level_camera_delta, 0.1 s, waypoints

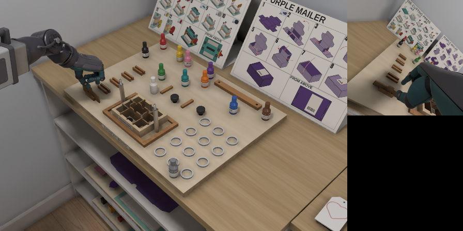R -280 781 1032, 1 100 0, 82 0 58, 0, tips 21 34 123, 21 67 123, 5 29 74, -9 31 82, -18 33 72. Base. Camera 868, -2 67 75, 100 3 0

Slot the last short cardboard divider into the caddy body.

R489504514500488500501t500500500i500499501m500500501r500500500l500500500 B500500500
